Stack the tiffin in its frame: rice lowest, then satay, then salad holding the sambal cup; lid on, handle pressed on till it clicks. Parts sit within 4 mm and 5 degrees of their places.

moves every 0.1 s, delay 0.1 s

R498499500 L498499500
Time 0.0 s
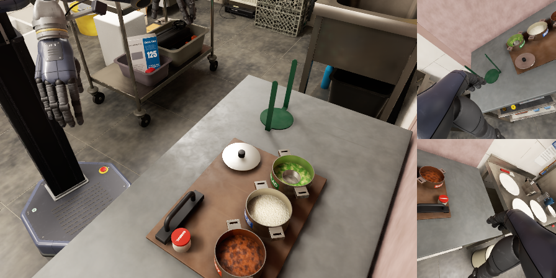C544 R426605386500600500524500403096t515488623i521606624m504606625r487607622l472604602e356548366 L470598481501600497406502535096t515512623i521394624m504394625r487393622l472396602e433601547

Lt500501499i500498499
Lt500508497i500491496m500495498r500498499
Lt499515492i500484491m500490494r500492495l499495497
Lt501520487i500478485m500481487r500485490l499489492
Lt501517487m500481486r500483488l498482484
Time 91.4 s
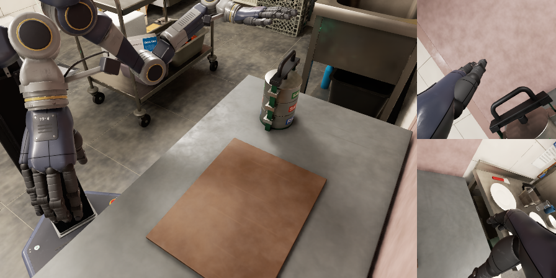C544 R443605330500600500517500401096t515488623i521606624m504606625r487607622l472604602e372548315 L547615480562567460443574536029t555396574i527357597m504347602r482355598l460377585e448633470

hold
hold
hold
hold
hold
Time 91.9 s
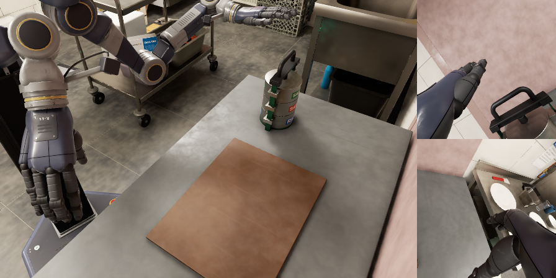C544 R443605330500600500517500401096t515488623i521606624m504606625r487607622l472604602e372548315 L546615480562567460443574536029t555396574i527357597m504347602r482355598l460377585e448633470

done
